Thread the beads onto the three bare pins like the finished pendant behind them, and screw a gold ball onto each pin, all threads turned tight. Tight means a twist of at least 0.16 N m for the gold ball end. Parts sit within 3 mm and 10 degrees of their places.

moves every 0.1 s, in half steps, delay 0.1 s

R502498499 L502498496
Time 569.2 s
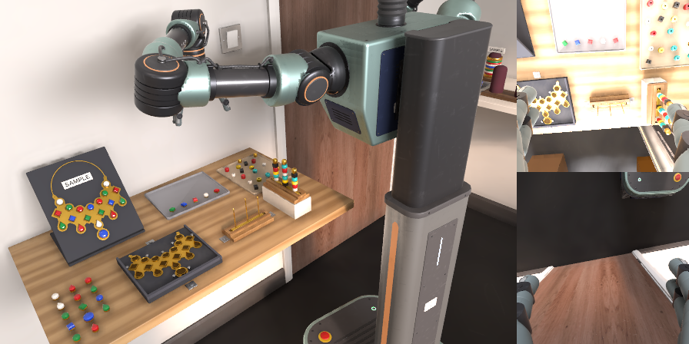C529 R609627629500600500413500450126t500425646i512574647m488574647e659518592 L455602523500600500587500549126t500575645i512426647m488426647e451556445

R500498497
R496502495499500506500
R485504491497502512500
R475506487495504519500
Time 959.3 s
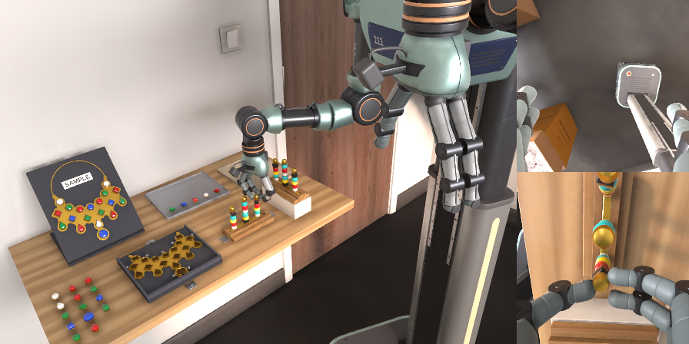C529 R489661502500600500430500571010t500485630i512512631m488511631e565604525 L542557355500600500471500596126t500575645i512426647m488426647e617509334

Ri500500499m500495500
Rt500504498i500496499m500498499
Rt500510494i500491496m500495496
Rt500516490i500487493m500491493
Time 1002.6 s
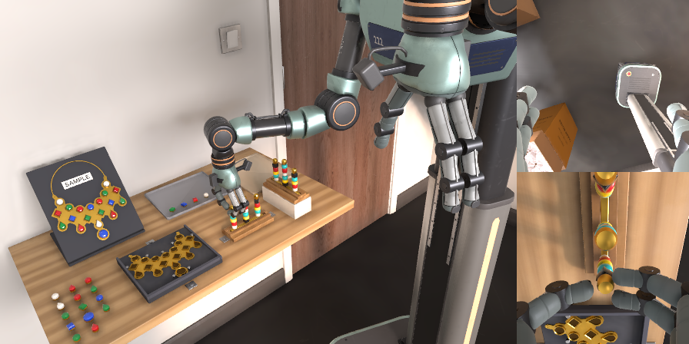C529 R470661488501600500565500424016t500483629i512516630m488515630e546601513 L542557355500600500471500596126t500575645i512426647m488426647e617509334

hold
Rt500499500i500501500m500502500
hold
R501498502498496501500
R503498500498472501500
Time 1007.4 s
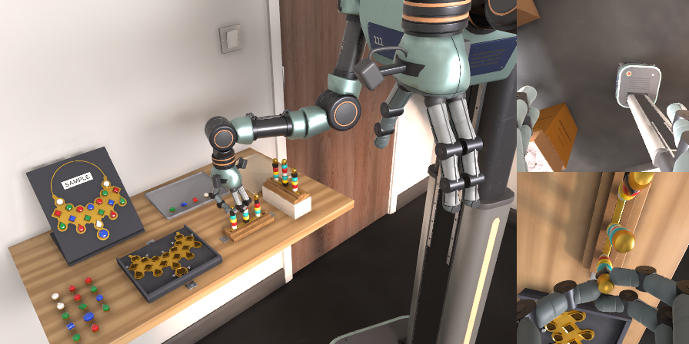C529 R470661488500600500583500444000t500490629i512514631m488500627e546601512 L542557355500600500471500596126t500575645i512426647m488426647e617509334

R501500504500540500500m500494496
R501500504500538500500t500514490
R501500504500524500500t500515490i500482490m500494496
Rt500514491i500483491m500495497
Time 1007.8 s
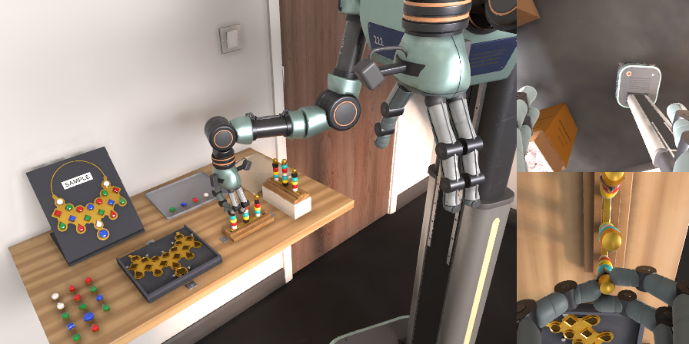C529 R470661488500600500566500425000t500490629i512514631m488499627e546601512 L542557355500600500471500596126t500575645i512426647m488426647e617509334

Rt500515490i500482490m500494496
hold
R501500502498504501500
R502500503498518501500
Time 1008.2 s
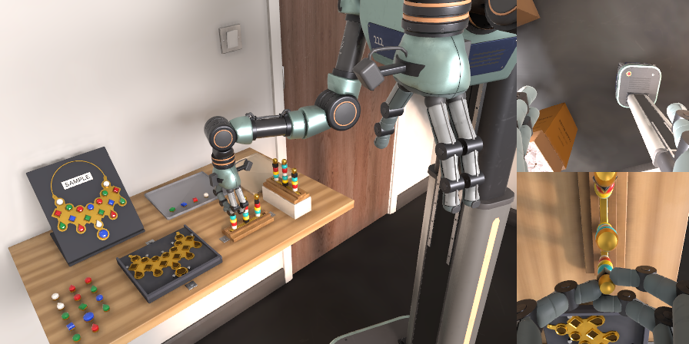C529 R470661488500600500563500423000t500490629i512514631m488498627e546601512 L542557355500600500471500596126t500575645i512426647m488426647e617509334

R501500504500530500500
R501500504500522500500
hold
R501500502500502500500
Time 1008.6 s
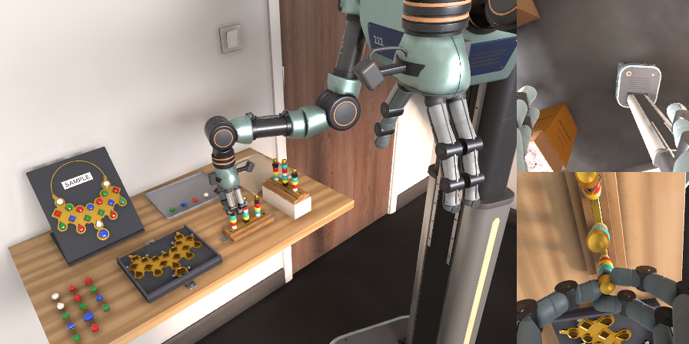C529 R470661489500600500551500414000t500490629i512514631m488498627e546602513 L542557355500600500471500596126t500575645i512426647m488426647e617509334

hold
R501500502500504500500
R501500502500518500500
R502498503500530500500
R502498503498524501500
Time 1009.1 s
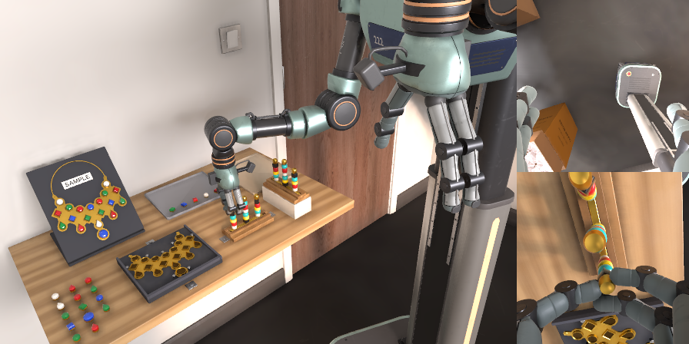C529 R470661489500600500544500410000t500491629i512514631m488498627e546602513 L542557355500600500471500596126t500575645i512426647m488426647e617509334

hold
hold
R500500503500500500500
Rt500513492i500482491
R500498503500512500500t500509494i500485493m500498498
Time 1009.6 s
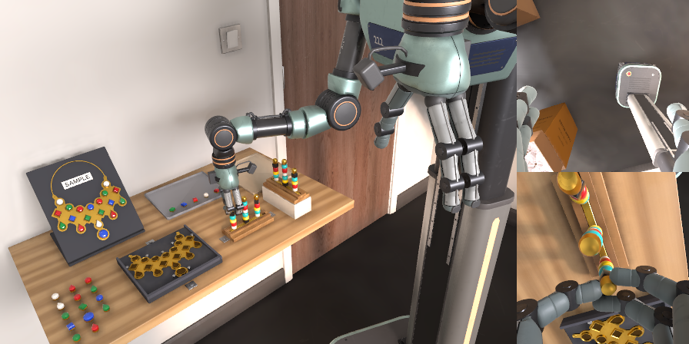C529 R470661489500600500538500407000t500491629i512514631m488498627e546602513 L542557355500600500471500596126t500575645i512426647m488426647e617509334

R501500504500528500500t500506497i500488495m500501500
R500500503500526500500t500507496i500487494m500500499
R501500502500512500500t500509495i500486493m500498498
Rt500511493i500485492m500496497
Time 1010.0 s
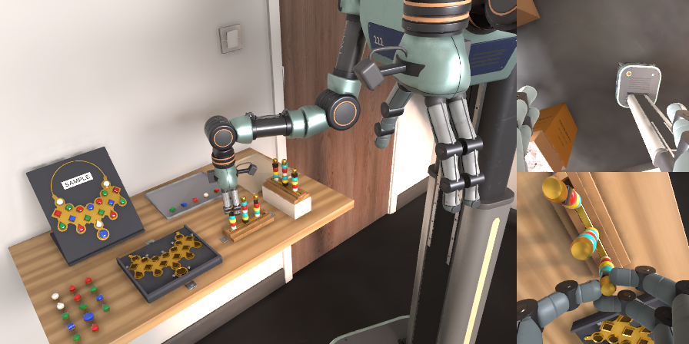C529 R470661489500600500524500403000t500491629i512513631m488499628e546602513 L542557355500600500471500596126t500575645i512426647m488426647e617509334

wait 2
Rt500505497i500493497m500498499
Rt500499500i500500501m500501500
Rt500498500i500502500m500502500
Rt500497500i500503500m500504500
Rt500496500i500504500m500505500
Rt500493501i500508499m500513501
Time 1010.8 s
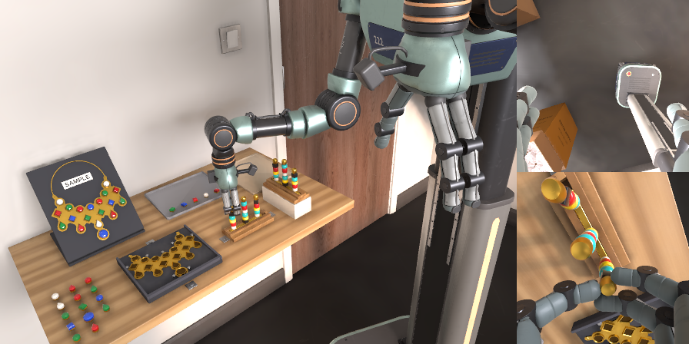C529 R470661489500600500524500403001t500489629i512516632m488499627e546602513 L542557355500600500471500596126t500575645i512426647m488426647e617509334

Rt500494500m500517502
Rm500518503
Ri500499500m500509502
Ri500495500m500502501
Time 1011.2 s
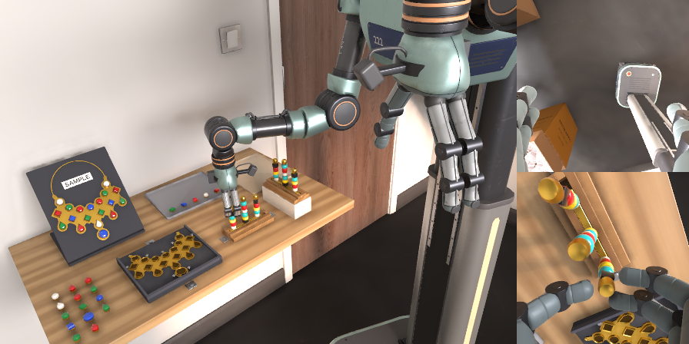C529 R470661489500600500524500403021t500482629i512523631m488517630e546602513 L542557355500600500471500596126t500575645i512426647m488426647e617509334

R500498500500478500500i500494500
R499498496500448500500i500496500
R499498496500450500500
hold
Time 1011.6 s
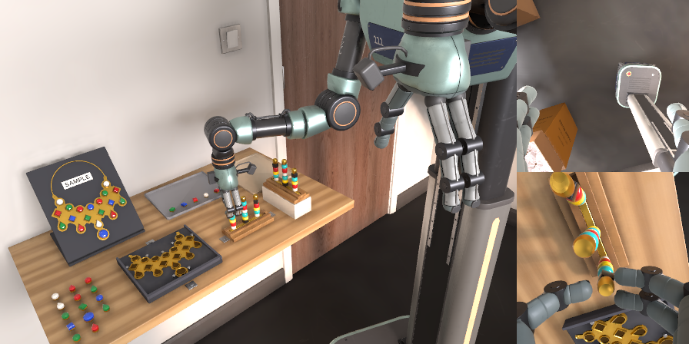C529 R470661488500600500540500408019t500482629i512518631m488517630e546601512 L542557355500600500471500596126t500575645i512426647m488426647e617509334

hold
R501498502498500501500
R498498501
hold
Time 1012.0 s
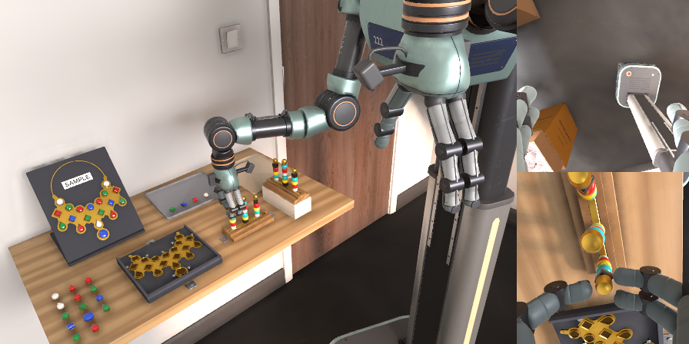C529 R470661488500600500550500413018t500482629i512517631m488517630e546601512 L542557355500600500471500596126t500575645i512426647m488426647e617509334

hold
hold
Rt500504500i500495500m500496500
hold
Rt500504500i500495500m500496500
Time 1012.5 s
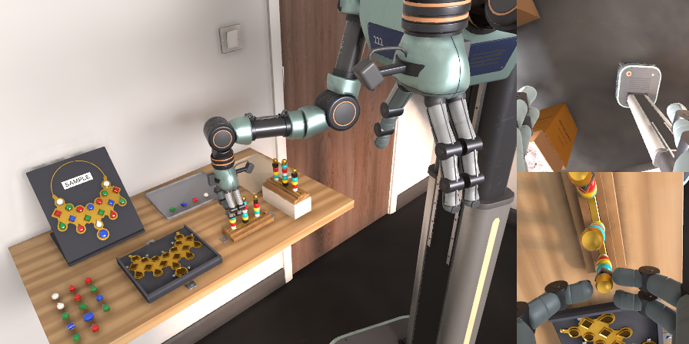C529 R469661488500600500550500413015t500484629i512515631m488516630e546601512 L542557355500600500471500596126t500575645i512426647m488426647e617509334

Rt500503500i500495500m500496501
Rt500498500i500500499m500496501
Ri500500499m500495500
Rm500495499
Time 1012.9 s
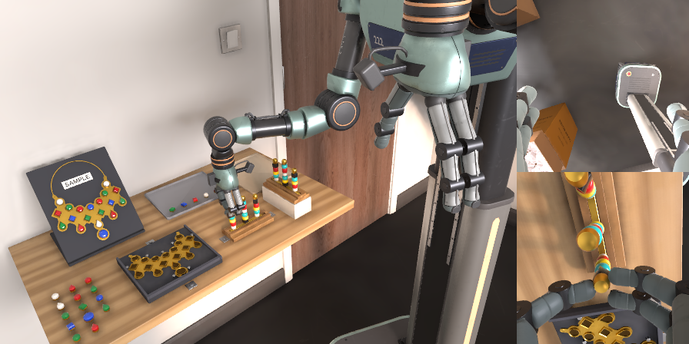C529 R469661488500600500550500413011t500484630i512513631m488510631e546601512 L542557355500600500471500596126t500575645i512426647m488426647e617509334

Rm500495500
Rt500501500m500500499
Rt500508497i500495498m500496498
Rt500514493i500490495m500492495
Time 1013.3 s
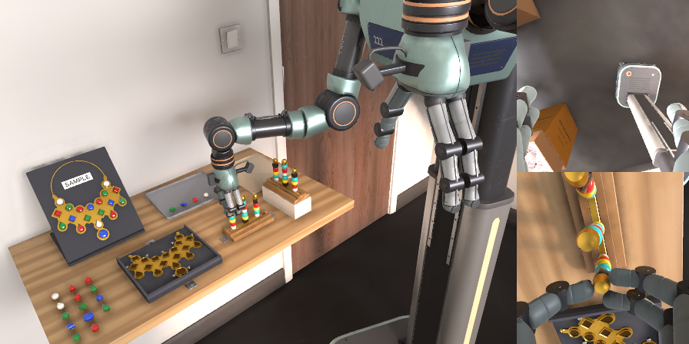C529 R469661488500600500550500413009t500484629i512513630m488507630e546601512 L542557355500600500471500596126t500575645i512426647m488426647e617509334

Rt500516490i500487493m500489493
Rt500513491
Rt500514491i500483491m500494497
hold
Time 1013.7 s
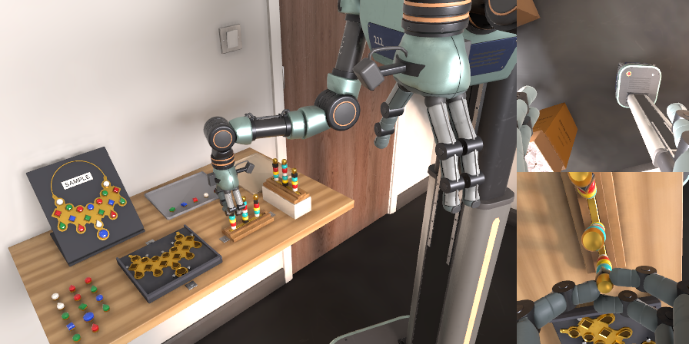C529 R469661488500600500550500413000t500489629i512514631m488498626e546601512 L542557355500600500471500596126t500575645i512426647m488426647e617509334

Ri500482491m500495498
Rt500514491
R501498502500508500500
R501500504500524500500i500481490m500495497
R501500504500528500500
hold
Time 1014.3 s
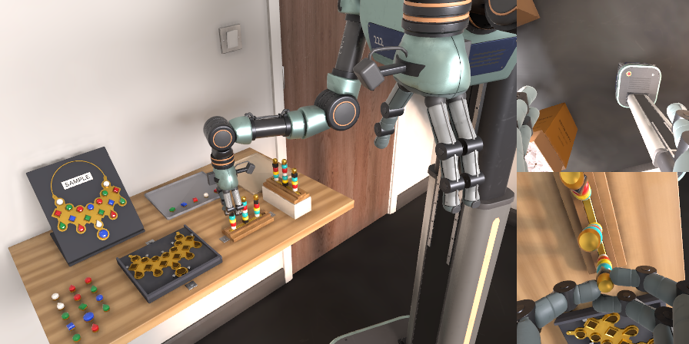C529 R469660488500600500538500408000t500489629i512514631m488498626e545601512 L542557355500600500471500596126t500575645i512426647m488426647e617509334

hold
R501500502500502500500t500515490i500480489m500495497
hold
hold
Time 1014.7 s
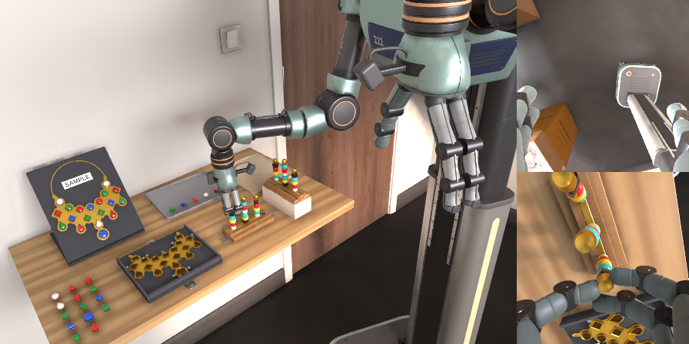C529 R469660488500600500536500407000t500489629i512514632m488498627e545601512 L542557355500600500471500596126t500575645i512426647m488426647e617509334

R501500504500516500500
R501500504500530500500
R501500504500524500500
hold
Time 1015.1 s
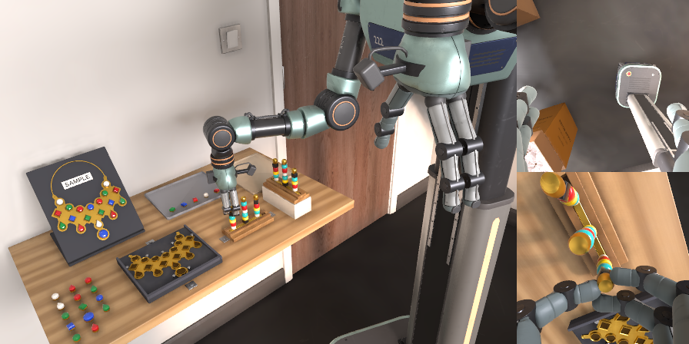C529 R470660488500600500524500403000t500490629i512514632m488497627e545601512 L542557355500600500471500596126t500575645i512426647m488426647e617509334

hold
hold
R502500503500518500500
R502500503500532500500
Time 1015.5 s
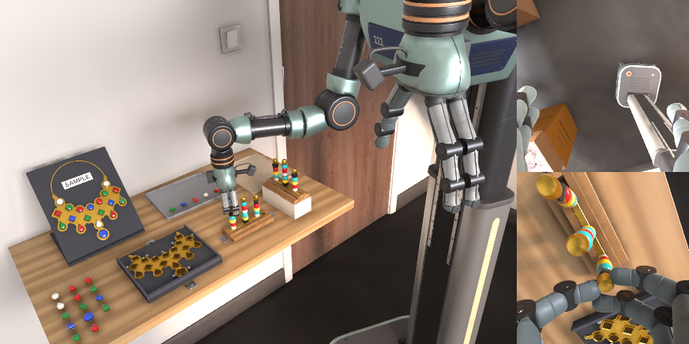C529 R469660488500600500521500402000t500490629i512514632m488497627e545601513 L542557355500600500471500596126t500575645i512426647m488426647e617509334

R501500504500524500500
Rt500514490i500479487
hold
hold
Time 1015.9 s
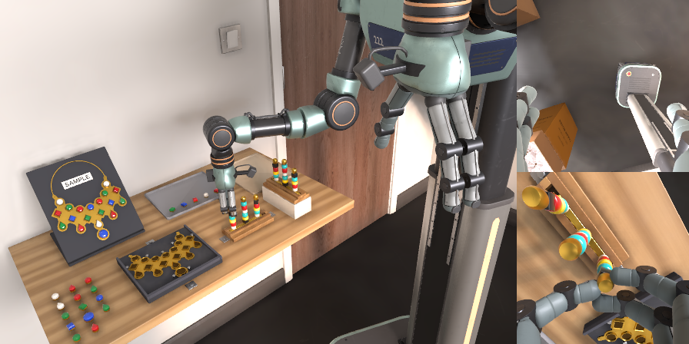C529 R470660488501600500508500400000t500490629i512514632m488497627e545601513 L542557355500600500471500596126t500575645i512426647m488426647e617509334

hold
R502500503501518502500
R502500503501532502500
R502500503500524500500
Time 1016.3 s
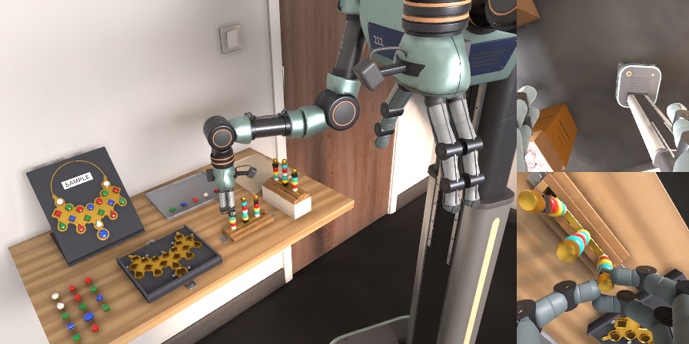C529 R470660489500600500500500400000t500489630i512514632m488497627e545601513 L542557355500600500471500596126t500575645i512426647m488426647e617509334

hold
hold
hold
R502500503498518501500
R502500503498532501500
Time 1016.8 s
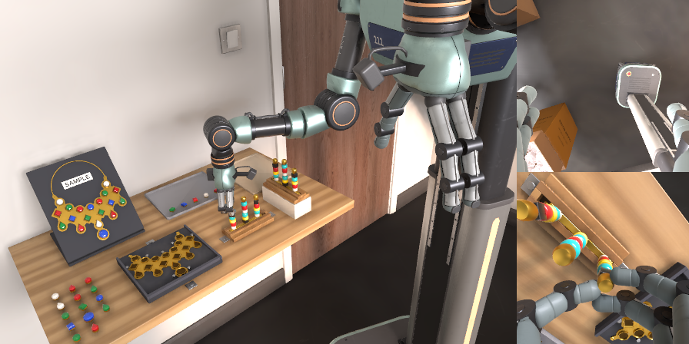C529 R470660489500600500493500400000t500489630i512514632m488497627e545601513 L542557355500600500471500596126t500575645i512426647m488426647e617509334

R502500503500524500500
R502500503500510500500
hold
R501498502500500500500
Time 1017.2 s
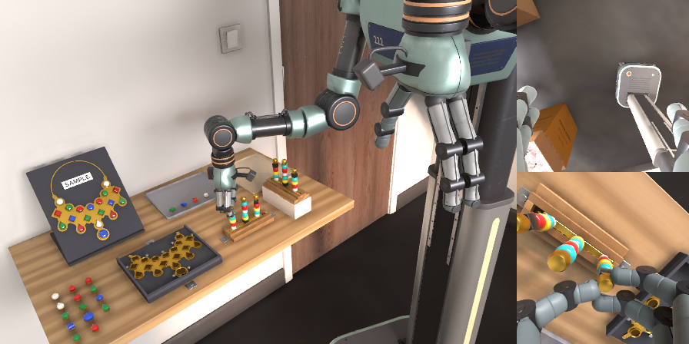C529 R470660489500600500479500402000t500489630i512514632m488497627e546602513 L542557355500600500471500596126t500575645i512426647m488426647e617509334

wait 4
Rt500512493i500483490
Rt500505497i500492496m500498499
Rt500499500i500501500m500501500
Rt500498500i500502500m500502500
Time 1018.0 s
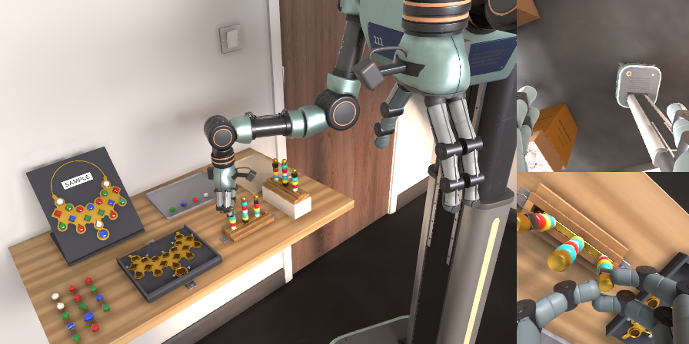C529 R470660489500600500479500402000t500489630i512514632m488497627e546602513 L542557355500600500471500596126t500575645i512426647m488426647e617509334

Rt500497500i500504500m500503500
Rt500496500i500504500m500504500
Rt500492500i500507500m500515502
Rt500495500i500503499m500515503
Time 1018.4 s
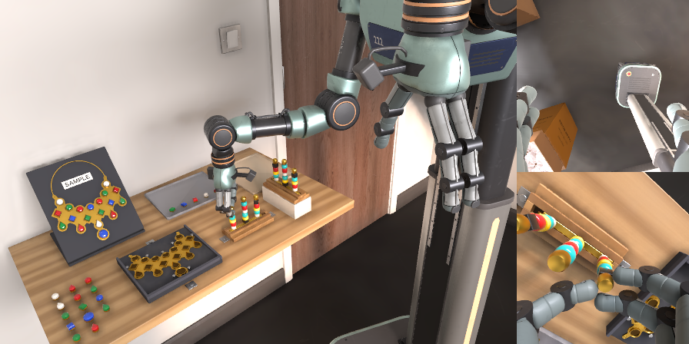C529 R470660489500600500479500402007t500485630i512518632m488501627e546602513 L542557355500600500471500596126t500575645i512426647m488426647e617510334

Ri500499499m500513503
Ri500496499
Rt500501500
hold
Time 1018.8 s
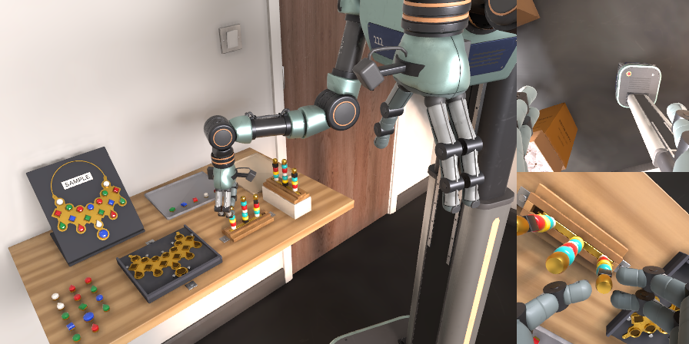C529 R470660489500600500479500402019t500481630i512519631m488515630e546602513 L542557355500600500471500596126t500575645i512426647m488426647e617510334

hold
R502480503500496500500
R502460506500492500500
R509450515500480500500
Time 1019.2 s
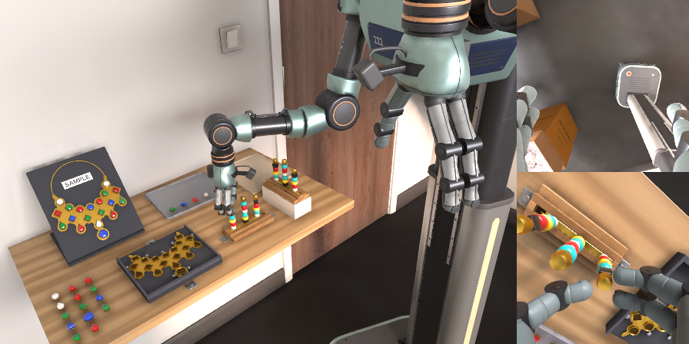C529 R470658489500600500480500402017t500482630i512517631m488516630e546602513 L542557355500600500471500596126t500575645i512426647m488426647e617510334

R516454528500470500500
R524462537500462500500
R527470545500462500500
R531474549500462500500
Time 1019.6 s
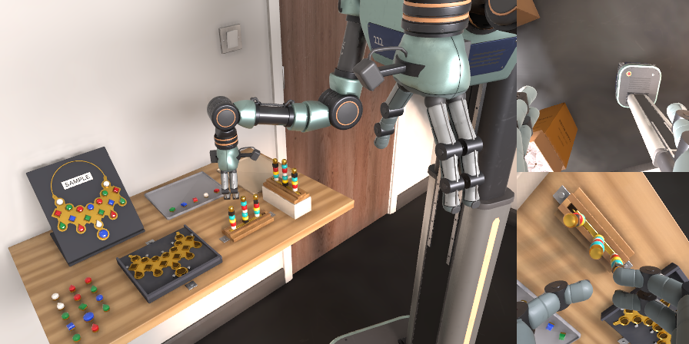C529 R473649494500600500503500400017t500482630i512517631m488516630e548602516 L542557355500600500471500596126t500575645i512426647m488426647e617509334

R531474549500462500500
R530476548500464500500
R530476548500464500500
R530478548499462498500
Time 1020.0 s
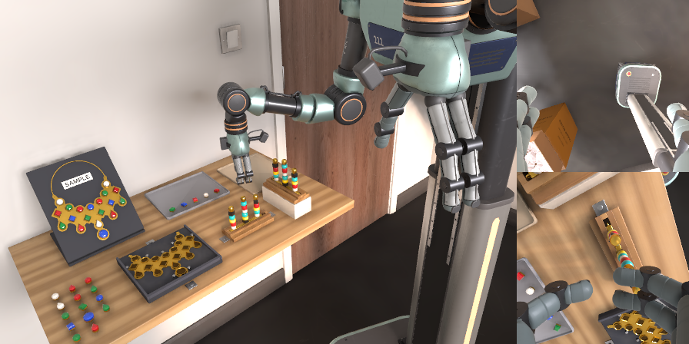C529 R480644504499600500529500404017t500482630i512517631m488516630e553604527 L542557355500600500471500596126t500575645i512426647m488426647e617509334

R531478549499462498500
R530478548500464500500
R527478545500466500500
R519484531500476500500
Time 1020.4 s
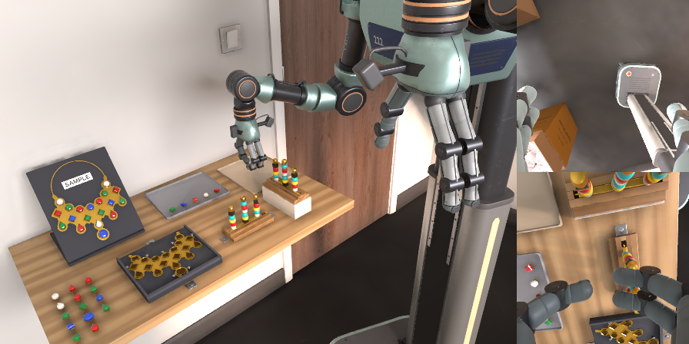C529 R486639515500600500557500418017t500482630i512517631m488516630e557601545 L542557356500600500471500596126t500575645i512426647m488426647e617509334

R511492517500488500500
hold
R501498502
hold
